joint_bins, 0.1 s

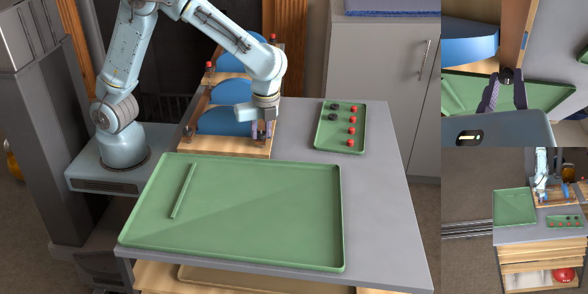R joints 15 22 6 104 -20 64 43, 527 -81 60, 0 0 -100, 92 38 0, 25. Torso joints 239. Base. Camera 638 -971 654, -21 79 -58, 98 21 -6

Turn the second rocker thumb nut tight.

123 128 119 128 134 129 164 0 128 128 128 128
